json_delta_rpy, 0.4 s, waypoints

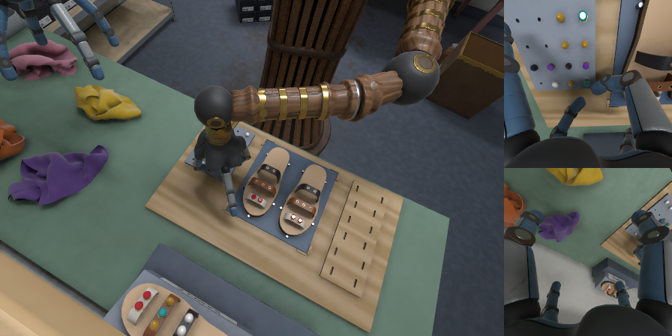R 555 -608 350, 28 1 -96, 47 87 14, 195, tips 0 -110 179, 109 0 179, 0 109 179, -109 0 179. L 649 -262 76, 1 1 -100, -38 93 0, 22, tips 0 21 163, 146 0 158, 0 -20 163, -146 0 158. Camera 945 -174 743, -42 0 -91, -13 99 6

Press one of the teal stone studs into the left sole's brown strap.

{"right": {"position": {"x": 0.2, "y": 0.6, "z": 0.3}, "thumb": {"thumb_x": 0.0, "thumb_y": 0.1, "thumb_z": 0.0}, "middle": {"middle_x": 0.0, "middle_y": -0.1, "middle_z": 0.0}}, "left": {"position": {"x": -0.8, "y": -1.7, "z": -20.2}, "rotation": {"roll": -0.2, "pitch": 0.0, "yaw": 0.0}, "thumb": {"thumb_x": 0.0, "thumb_y": -0.3, "thumb_z": -0.4}, "index": {"index_x": -0.1, "index_y": 0.0, "index_z": 0.2}, "middle": {"middle_x": 0.0, "middle_y": -0.1, "middle_z": 0.1}, "ring": {"ring_x": 0.7, "ring_y": 0.0, "ring_z": 0.5}}}
